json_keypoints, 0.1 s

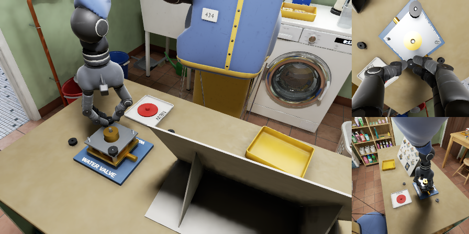R 676 -192 96, 0 0 -100, 61 -79 0, 12, tips 0 -19 175, 15 15 177, -15 17 177. Camera 1090 160 552, -71 -25 -66, -36 93 3
{"arm": {"points": [676.1, -192.2, 216.3, 665.9, -179.4, 96.3, 685.6, -205.1, 96.3], "thumb": [0.0, -18.6, 175.2], "index": [15.2, 15.2, 177.1], "middle": [-15.2, 17.3, 176.9]}}

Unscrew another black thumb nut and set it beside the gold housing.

{"arm": {"points": [674.9, -193.8, 214.9, 665.8, -188.7, 94.9, 683.1, -199.0, 94.9], "thumb": [0.0, -11.7, 172.6], "index": [15.2, 12.5, 176.2], "middle": [-15.2, 12.8, 175.3]}}
